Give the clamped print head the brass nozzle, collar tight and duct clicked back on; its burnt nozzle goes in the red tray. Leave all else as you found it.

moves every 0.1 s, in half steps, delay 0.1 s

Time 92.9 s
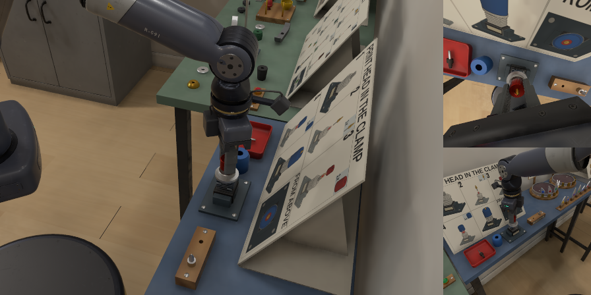C542 R508642392499600500500500400027e435543406

R500498500499610498500
R500498500499610498500
R500498500501610498500
R500498500500612500500
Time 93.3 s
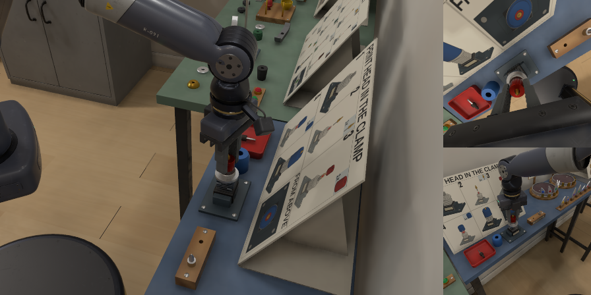C542 R508642392500600500426500432027e434543406

R500498500500612500500
R500498500501612498500
R500498500501612498500
R500498500501612498500
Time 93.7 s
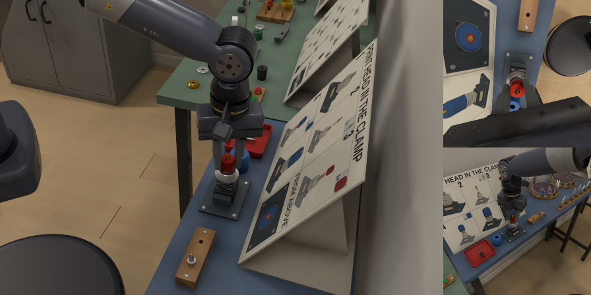C542 R508642392500600500401500510027e434543406

R500498500501610498500
R500498500501614498500
R500498500501612498500
R500498500501610498500
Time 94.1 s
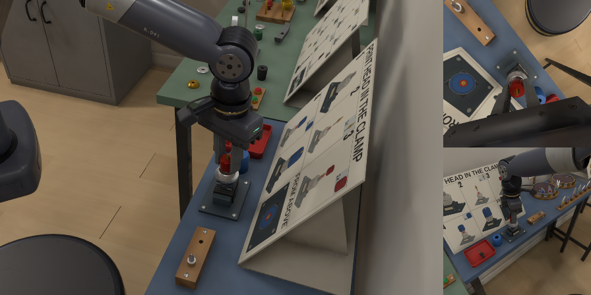C542 R508642392499600500441500581027e435543406

R500498500501604498500
R498498499501566498500
hold
hold
